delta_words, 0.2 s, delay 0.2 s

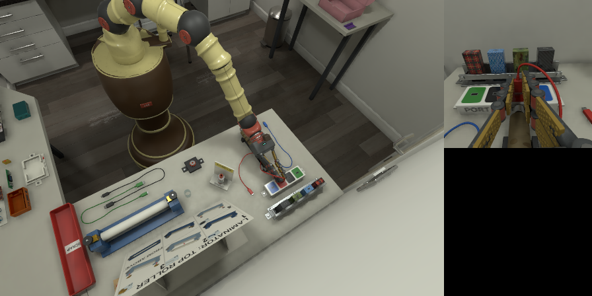R 284 874 343, 50 26 -82, -85 0 -52, 15. Base. Camera 1757, 4 88 48, 100 -4 0

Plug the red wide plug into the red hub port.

R left 1 down 6 away 1 tipaway 2 tipleft 1 close 6 B500500500
